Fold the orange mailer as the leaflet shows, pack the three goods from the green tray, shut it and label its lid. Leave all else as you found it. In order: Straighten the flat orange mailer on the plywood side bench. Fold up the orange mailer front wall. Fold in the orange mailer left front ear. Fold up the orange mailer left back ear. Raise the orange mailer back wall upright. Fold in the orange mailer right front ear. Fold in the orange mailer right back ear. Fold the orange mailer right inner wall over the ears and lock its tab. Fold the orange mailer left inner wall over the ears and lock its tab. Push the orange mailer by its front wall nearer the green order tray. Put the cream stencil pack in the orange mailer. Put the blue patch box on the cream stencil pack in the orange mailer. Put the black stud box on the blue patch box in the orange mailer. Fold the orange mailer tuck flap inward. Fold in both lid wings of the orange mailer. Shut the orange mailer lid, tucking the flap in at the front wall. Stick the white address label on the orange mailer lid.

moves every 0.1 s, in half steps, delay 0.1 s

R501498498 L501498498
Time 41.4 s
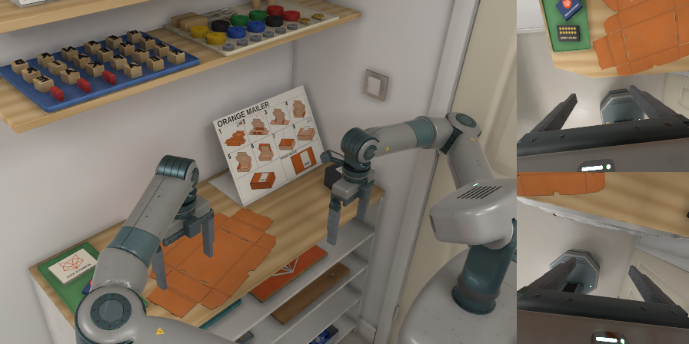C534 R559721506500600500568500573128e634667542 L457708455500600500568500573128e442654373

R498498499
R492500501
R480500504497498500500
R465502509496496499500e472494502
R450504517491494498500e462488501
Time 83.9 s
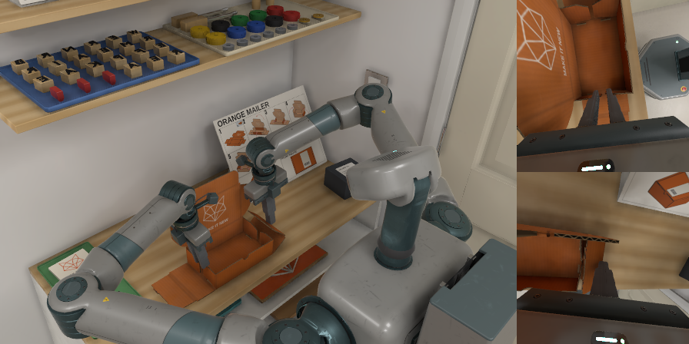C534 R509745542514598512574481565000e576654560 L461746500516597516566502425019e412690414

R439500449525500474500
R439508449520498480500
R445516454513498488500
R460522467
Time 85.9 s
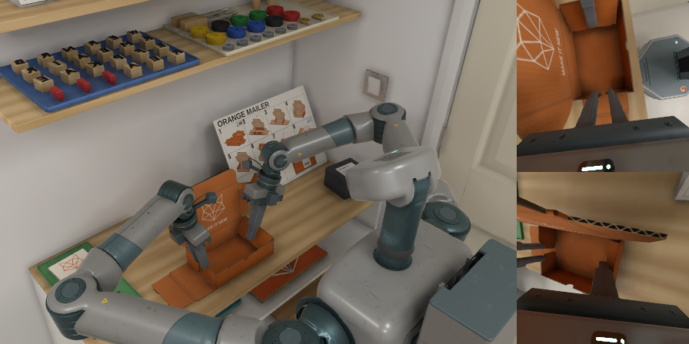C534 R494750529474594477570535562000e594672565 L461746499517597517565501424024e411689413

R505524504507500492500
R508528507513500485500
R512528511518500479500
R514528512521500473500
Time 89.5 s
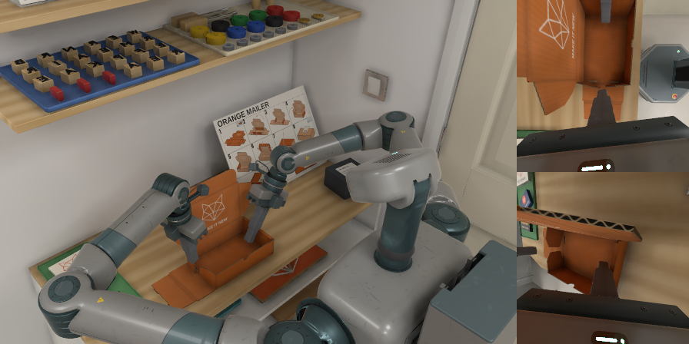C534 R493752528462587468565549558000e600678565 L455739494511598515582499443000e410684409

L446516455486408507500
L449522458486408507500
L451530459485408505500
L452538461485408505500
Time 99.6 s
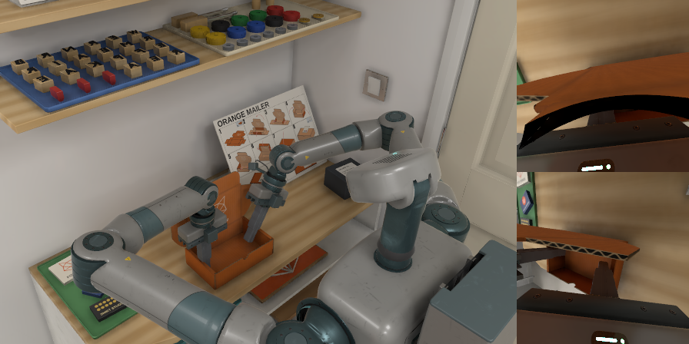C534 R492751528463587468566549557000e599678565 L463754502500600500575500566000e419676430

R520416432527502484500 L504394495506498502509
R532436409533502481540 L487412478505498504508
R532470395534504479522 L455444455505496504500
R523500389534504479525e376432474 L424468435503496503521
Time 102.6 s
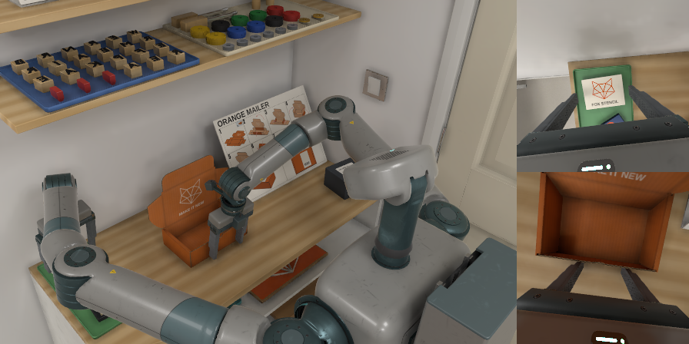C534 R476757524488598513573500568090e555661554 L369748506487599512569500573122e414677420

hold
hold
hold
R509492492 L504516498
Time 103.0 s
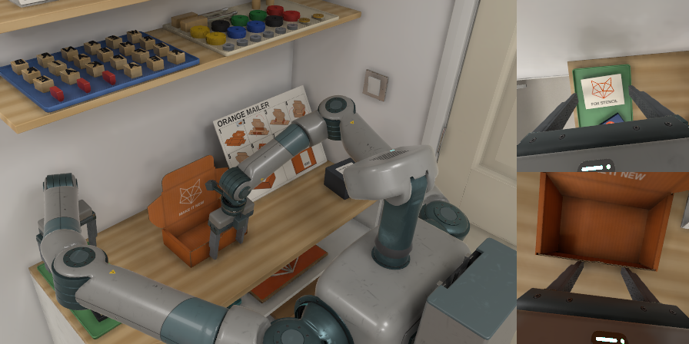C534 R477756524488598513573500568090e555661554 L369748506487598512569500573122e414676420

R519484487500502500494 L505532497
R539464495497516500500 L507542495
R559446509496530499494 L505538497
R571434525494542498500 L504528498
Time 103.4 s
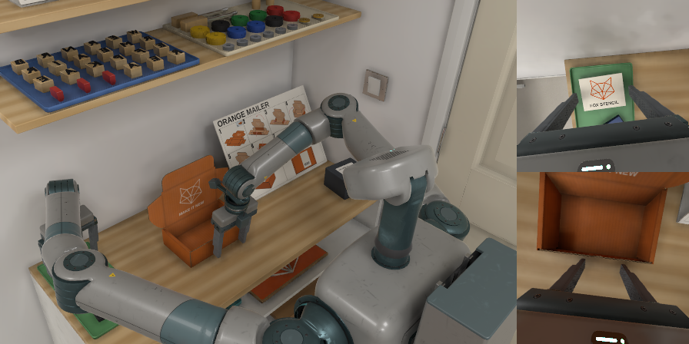C534 R480753523489598513576500565077e557660555 L370753505487599512569500573122e414679420

R573430538494546498494 L504518498
R571434549493548496500 L503508500
R567438557493548496494e574468512 L501502498502500501494
R567444567493550496500
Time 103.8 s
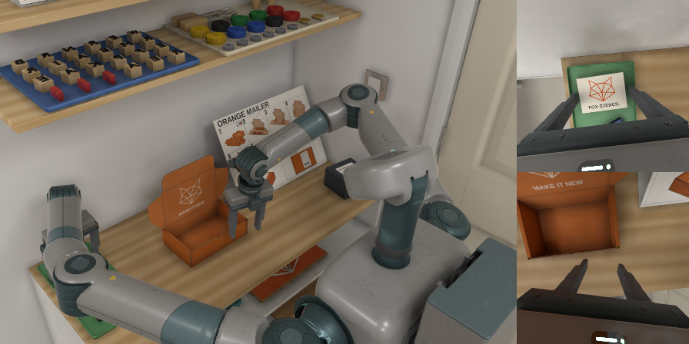C534 R492742530493599512590501543065e569654558 L370756505487599512569500573120e414681420

R563448574494550498494 L501496498500500500494
R561452583495550496500 L503486500
R555458583495546496500 L503472500500500500494
R541470563497532497500 L503446500
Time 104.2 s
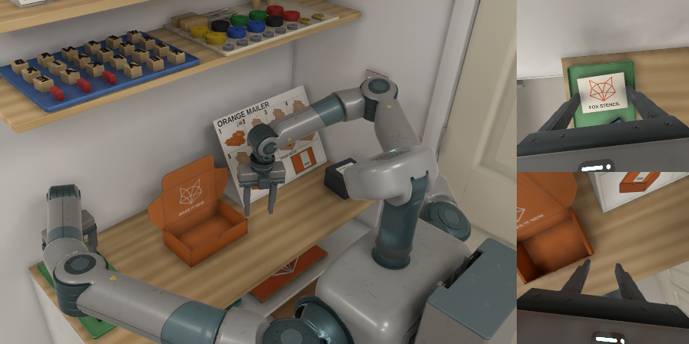C534 R502734543498599510599501516060e582650560 L370756506487599512569500573109e414681420

R522482535498518499500 L503426497
R509492511 L503436497
L501462496500500500494
hold
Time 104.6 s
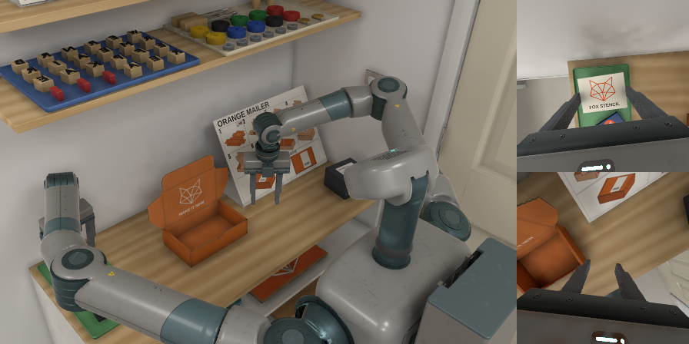C534 R505731549499600508600500505060e588649561 L370746506487598512569500573108e413677419

hold
hold
hold
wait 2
R500498497 L500498497
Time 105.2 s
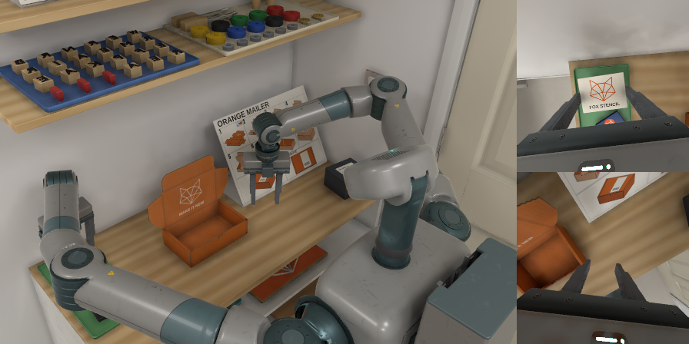C534 R505731549500600509600500505060e588649560 L370745505487598512569500573107e413676419

hold
hold
hold
R498498506495514503500 L544488496e495486490
R495500514489528504500e503508503 L585478495500502500500
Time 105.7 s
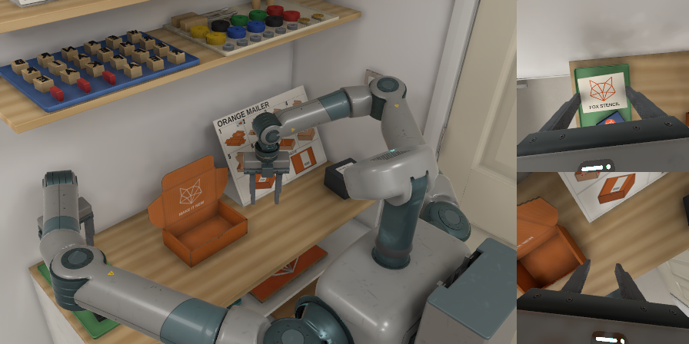C534 R505731549499600509600500504060e588649560 L370745505487598512569500573107e413676419

R493500520483538507500e507512504 L619472492
R491500522483542507500 L631470493
R491500522482542508500 L633474494500502497500
R490500523483542507500 L634476496500504497500
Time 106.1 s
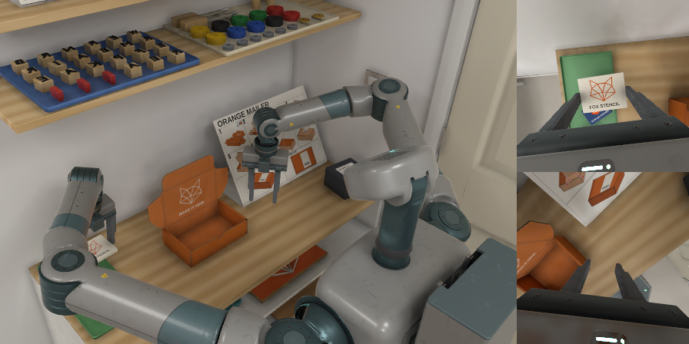C534 R504731552497600500599503484060e589650561 L388741505486598512569501572107e411671413

R490500523484542510500 L634480496
R490500523485544508500 L634482496498504499500
R491500522483544507500 L634484496e508484518
R491502522483544507500 L632486499498504499500e512484526
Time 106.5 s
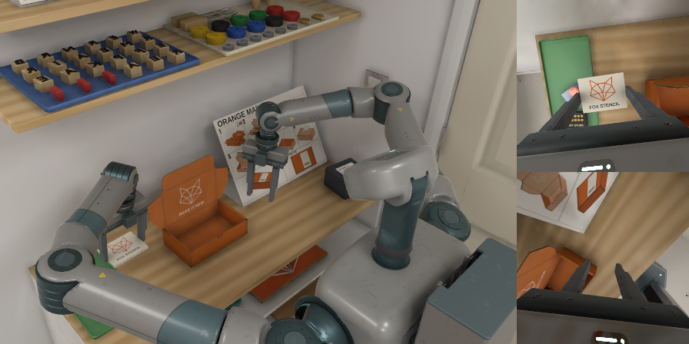C534 R502732556492599492591504460060e592653562 L410738505487598513571500571107e411669411

R489502522482542508500 L621490516e520486547
R489500522484542510500 L612494540e528494565
R489500522484542510500 L603496564500502497500e539496585
R491500522485540508500 L601498579e549498596
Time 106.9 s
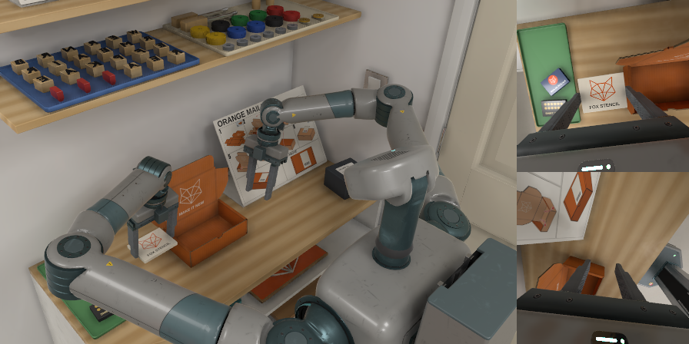C534 R500732560485598485579502438060e594656563 L429737509487598512572501570107e413666417

R494500516488530505500 L600498586501504498500
L602500587
L597504583
L592512581502502501500
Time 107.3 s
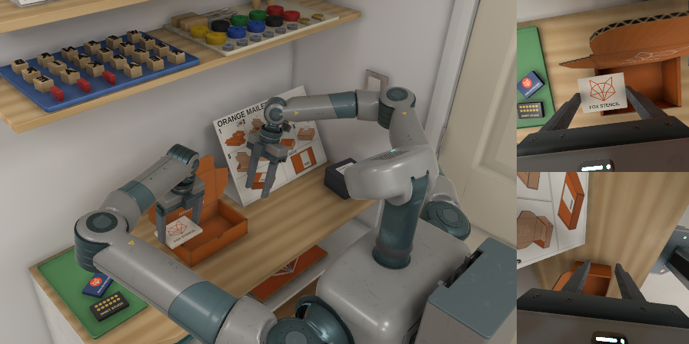C534 R499733563480596481568500427060e597658563 L445737523488599512573500569107e422665433

L584534574e568524589
L575560566e562538575
L551586542e543552554
L527594521e525558532
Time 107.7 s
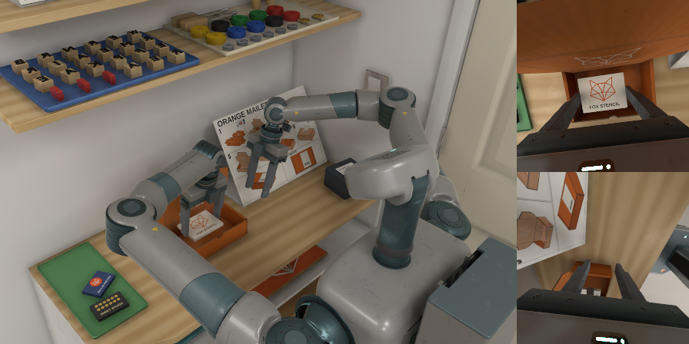C534 R499732563480596481568500426060e597658563 L459744536488599512573501568107e433669448

L509578505
L501550498
hold
L500508497500500500513
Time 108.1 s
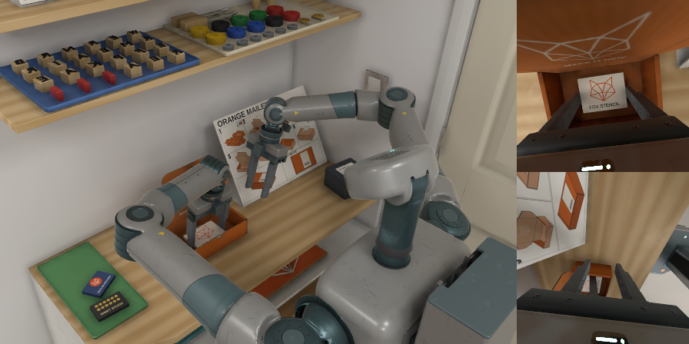C534 R499733563480596481568500427060e597658563 L461756537488598513573500568107e435676451

hold
hold
hold
L500494497
L500476497
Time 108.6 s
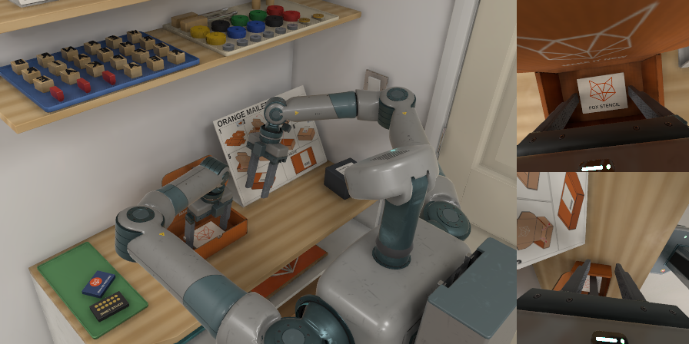C534 R499733563480596481568500427060e597658563 L461757537488598512573500568120e435677452

L500452497
L497416495501494498500
L495394490501488498497
L483404480500482500500e493446486
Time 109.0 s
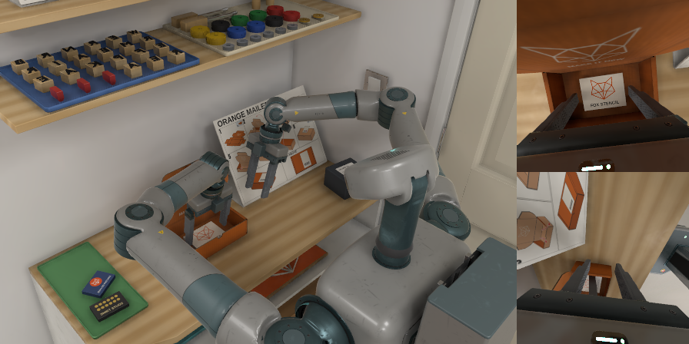C534 R499733563480596481568500427060e597658563 L461751537488598513573500569120e435674451

L468432467500480500496e484458478
L443462444500478500500e462474453
L419476426500478500497e445486433
L402486408500480500500e434492415
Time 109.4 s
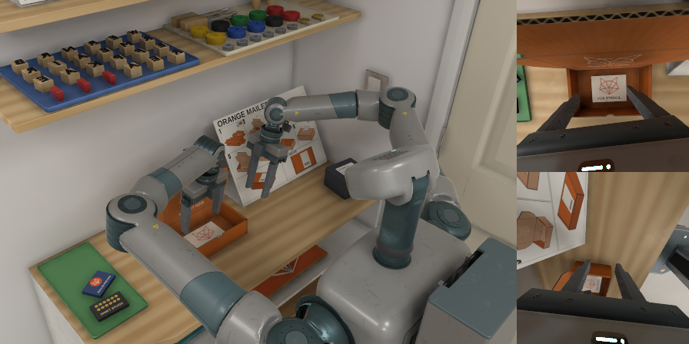C534 R499733563480596481568500427060e597658563 L456738533487598512565500576113e432666447

L396488403500480500497e433496406
L394492399498482499500e436500401
L395494402498480499496e443500402
L393500403498480499500
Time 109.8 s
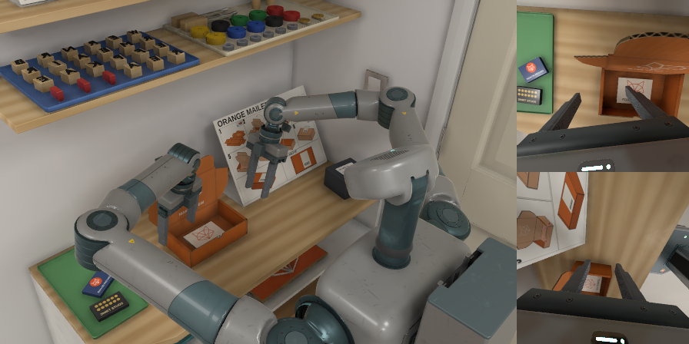C534 R499732563480596481568500427060e597658563 L442736520485598511557500582107e421664431

L394506409500478500496
L390514416499478502500
L385522425499478502496
L380532434499478502500e475522435
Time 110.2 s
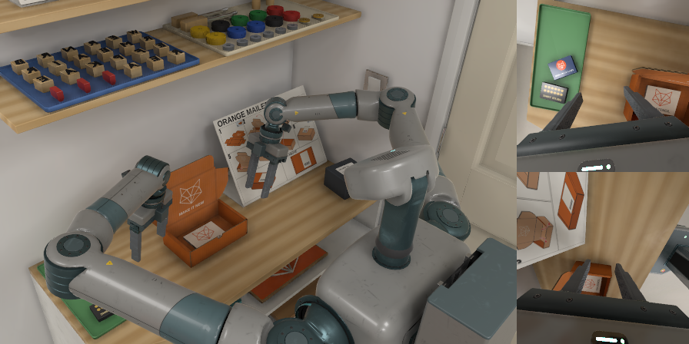C534 R499732563480596481568500427060e597658563 L422737503485598509546499589099e413665414

L377540440500478500496e479524445
L376546447500478500500
L382548452500478500500
L416536466
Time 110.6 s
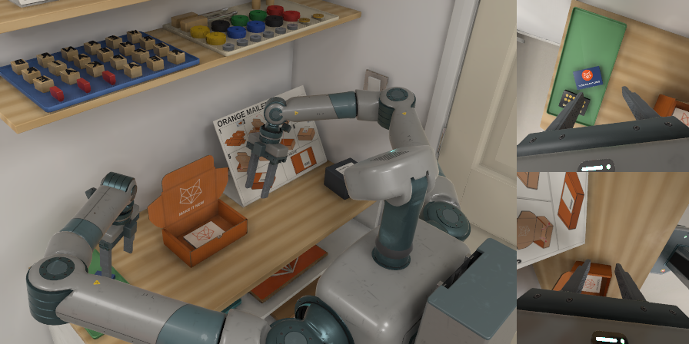C534 R499733563480596481568500427060e597658563 L402743493484599506534500594091e409669404

L453518480
hold
hold
L501498498
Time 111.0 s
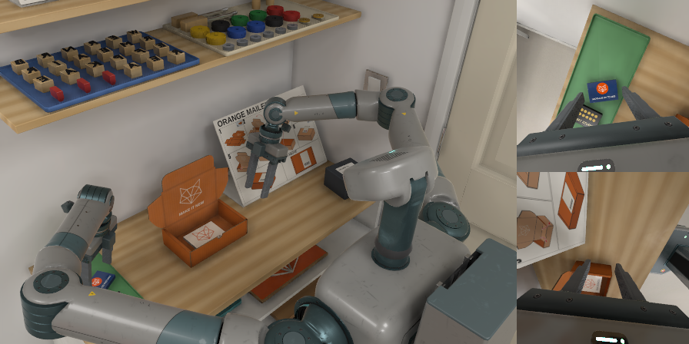C534 R499732563480596481568500427060e597658563 L392748489484599505528500596091e407672400

hold
hold
L500516497
L501534496
L501544496
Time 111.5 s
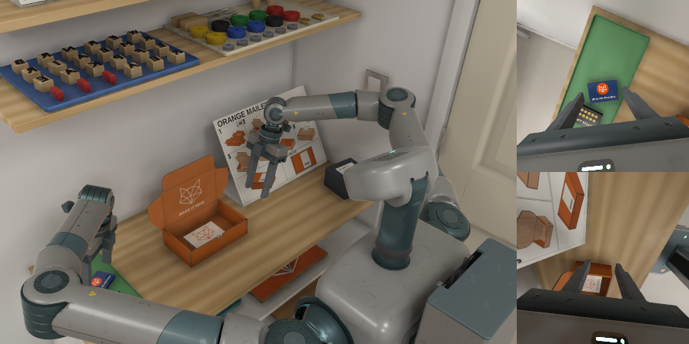C534 R499732563480596481568500427060e597658563 L391748489483598505528500596091e407673400

L503540497
L501528498
L501518498
hold
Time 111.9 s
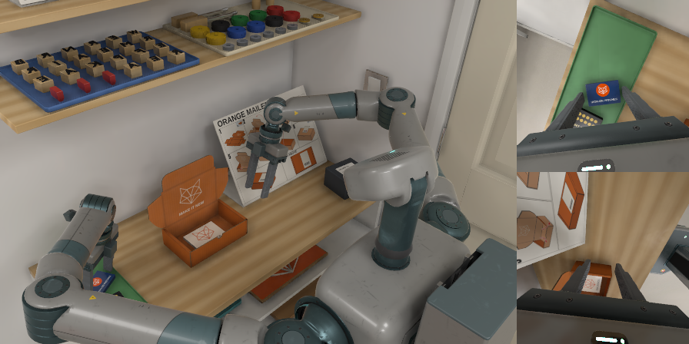C534 R499732563480596481568500427060e597658563 L391754488483598505528500596091e407676400

hold
L501500498
L501498498500500500494
hold
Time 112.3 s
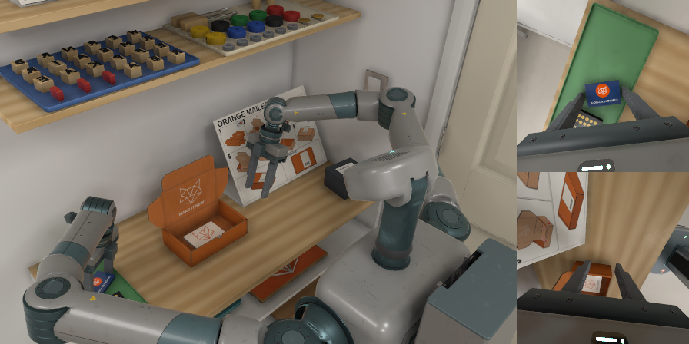C534 R499732563480596481568500427060e597658563 L391756488483598505528500596091e407677400

L501498498500500500494
hold
L501498498500500500494
hold
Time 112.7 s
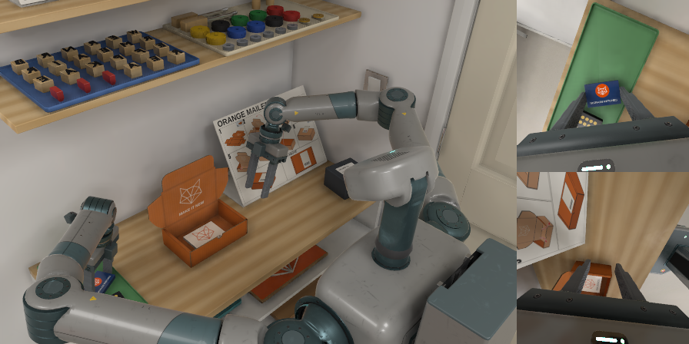C534 R499732563480596481568500427060e597658563 L391756488483598505528500596080e407677400

L501492498500500500494
L501480498e502488504
L501458498e502478504
L500432497e503462503
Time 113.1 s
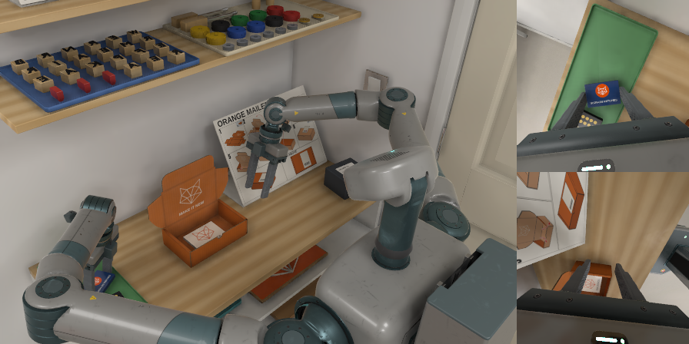C534 R499732563480596481568500427060e597658563 L391755488483599505528500596078e407677400

L501432498e503468503
L503450497
hold
hold
